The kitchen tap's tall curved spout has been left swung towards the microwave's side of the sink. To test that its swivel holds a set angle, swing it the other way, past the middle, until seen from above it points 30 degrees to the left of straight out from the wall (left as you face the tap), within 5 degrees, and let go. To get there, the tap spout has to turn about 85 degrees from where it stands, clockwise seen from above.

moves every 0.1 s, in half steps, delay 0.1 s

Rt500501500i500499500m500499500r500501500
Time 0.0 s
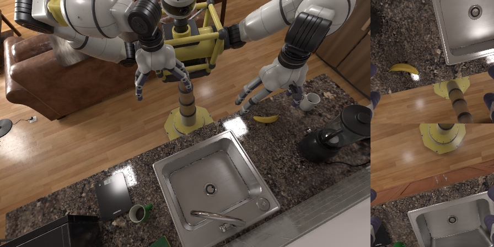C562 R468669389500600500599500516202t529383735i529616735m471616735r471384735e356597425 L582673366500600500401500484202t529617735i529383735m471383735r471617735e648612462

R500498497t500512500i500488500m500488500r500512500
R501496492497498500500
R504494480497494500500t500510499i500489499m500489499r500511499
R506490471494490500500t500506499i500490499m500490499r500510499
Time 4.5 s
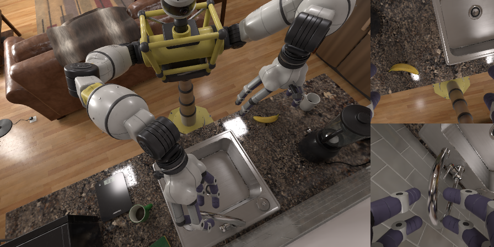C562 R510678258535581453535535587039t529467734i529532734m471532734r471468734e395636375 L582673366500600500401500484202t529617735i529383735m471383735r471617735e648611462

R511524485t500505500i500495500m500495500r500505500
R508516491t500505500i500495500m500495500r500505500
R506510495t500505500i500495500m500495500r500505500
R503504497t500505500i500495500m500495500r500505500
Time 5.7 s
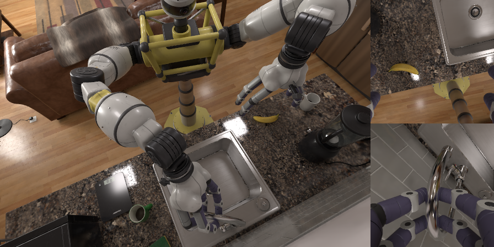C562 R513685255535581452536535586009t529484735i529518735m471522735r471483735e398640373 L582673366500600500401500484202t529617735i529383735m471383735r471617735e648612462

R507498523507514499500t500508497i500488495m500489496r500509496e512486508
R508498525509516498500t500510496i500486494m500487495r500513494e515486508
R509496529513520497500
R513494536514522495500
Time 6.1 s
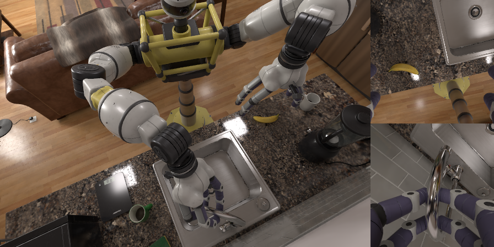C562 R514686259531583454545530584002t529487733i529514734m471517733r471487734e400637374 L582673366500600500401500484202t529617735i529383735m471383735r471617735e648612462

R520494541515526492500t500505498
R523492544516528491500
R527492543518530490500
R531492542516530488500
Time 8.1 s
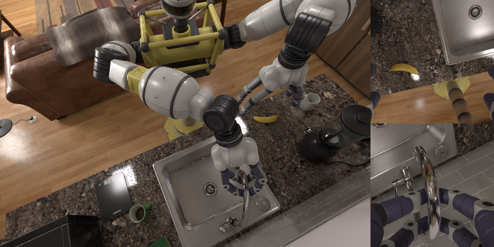C562 R549687281531583453595469508000t529489733i529511733m471513732r471490732e424627384 L582673366500600500401500484202t529617735i529383735m471383735r471617735e648611462

Rm500495498
R502494506499500498500
R501494504
hold
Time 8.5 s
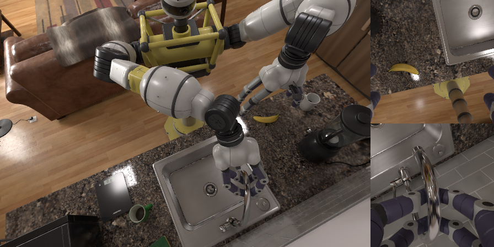C562 R550687281532582453594467507000t529489733i529511733m471512731r471490732e424627384 L582673366500600500401500484202t529617735i529383735m471383735r471617735e648612462

R500498500500500500500
hold
R500498503t500506498i500491496m500494498r500507497
Rr500509497
hold
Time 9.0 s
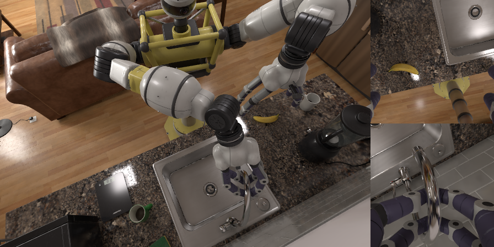C562 R551687281532582452594467506000t529489733i529511733m471512731r471490732e424627384 L582673366500600500401500484202t529617735i529383735m471383735r471617735e648612462

Rt500502499i500495498m500497499r500504498
Rt500499500i500499500m500500499r500499500
Rt500496500i500504500m500504500r500495500
Rt500483501i500518501m500518502r500480501
Rt500480501i500529501m500530503r500467501
Rt500477501m500523502r500472501
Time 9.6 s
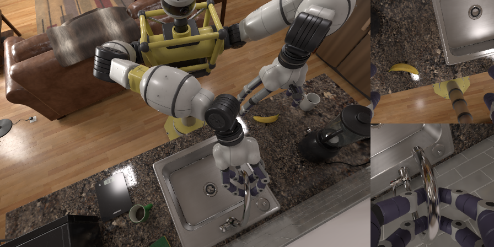C562 R551686282532582452594467506017t529478734i529521733m471523733r471479733e424627384 L582673366500600500401500484202t529617735i529383735m471383735r471617735e648612462

Ri500514501m500511501r500486501
Rm500502500r500498500
hold
Rr500502500
R500494503t500487500i500513500m500513500r500488500
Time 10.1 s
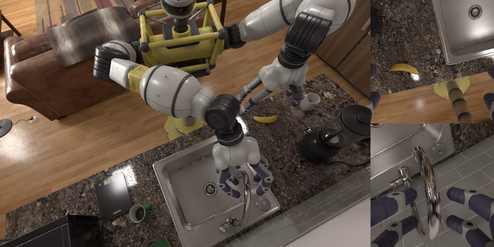C562 R550687281532582452594467506054t529460734i529540735m471540734r471459734e424627384 L582673366500600500401500484202t529617735i529383735m471383735r471617735e648612462

R497482508t500475500i500524500m500525500r500476500
R489466520500498500500i500523500
R479448531r500486500
R475436538
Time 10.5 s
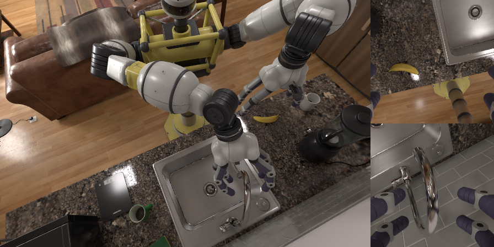C562 R549682285533582452594467507099t529437734i529562735m471562735r471438734e422624386 L582673366500600500401500484202t529617735i529383735m471383735r471617735e648612462

R472428541
R475432538
R474438534
R480452526
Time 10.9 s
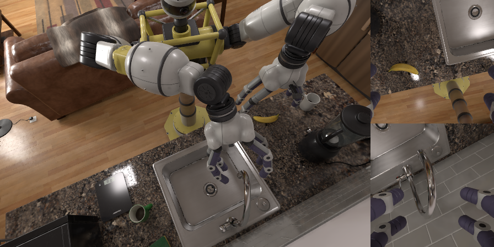C562 R543666293533581452594467508104t529435734i529565735m471564734r471436734e415616391 L582673366500600500401500484202t529617735i529383735m471383735r471617735e648612462

R488470516
R495486507
R498496501
hold
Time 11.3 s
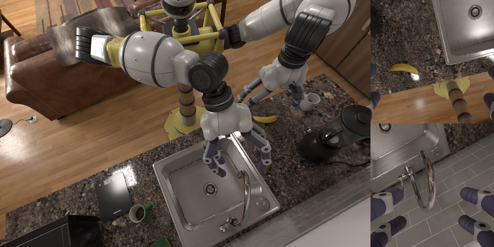C562 R541660297533582452594467507104t529435734i529565735m471564734r471436734e412613394 L582673366500600500401500484202t529617735i529383735m471383735r471617735e648612462

hold
hold
hold
hold
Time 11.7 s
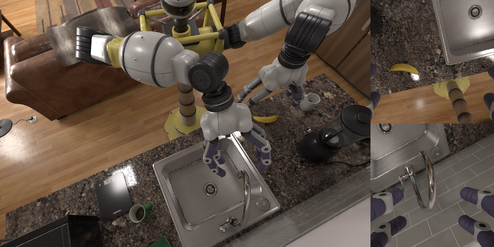C562 R541660297533582453594467507104t529435734i529565735m471564734r471436734e412613394 L582673366500600500401500484202t529617735i529383735m471383735r471617735e648612462

hold
hold
hold
hold
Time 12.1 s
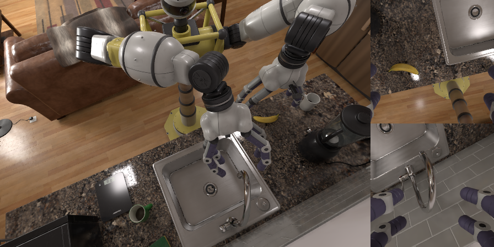C562 R541660297533582453594467507104t529435734i529565735m471564734r471436734e412613394 L582673366500600500401500484202t529617735i529383735m471383735r471617735e648612462

done
